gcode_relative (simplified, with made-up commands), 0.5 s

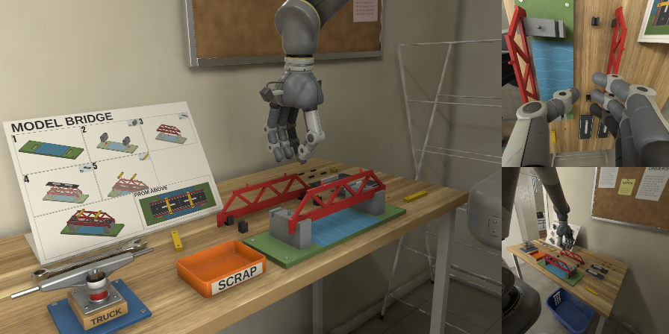R 535 123 164, 10 -2 -99, 99 -5 10, 18, tips 0 -21 175, 30 19 178, 0 19 178, -30 20 178. Camera -58 759 370, 73 -63 -27, -66 -75 -4

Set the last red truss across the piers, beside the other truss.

G91 G1 X80.4 Y5.0 Z-32.4 A0.8 B0.3 C-0.1 S17.1
